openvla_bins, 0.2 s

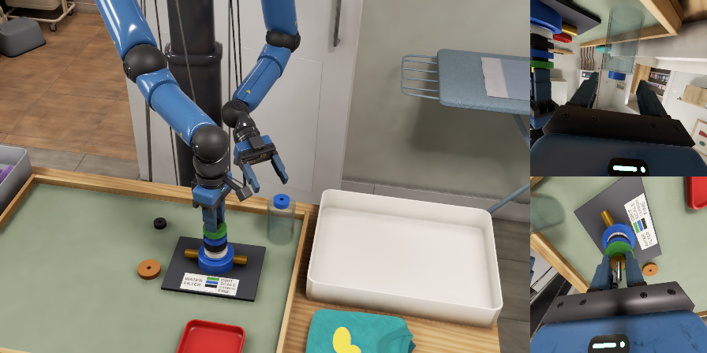R -115 103 1410, -1 77 64, -43 57 -70, 25. L 12 14 1543, 41 80 -43, 90 -27 35, 68. Base. Camera 1134, 1 -77 -64

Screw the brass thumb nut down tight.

128 128 128 128 128 129 100 128 128 128 128 128 128 184 128 128 128
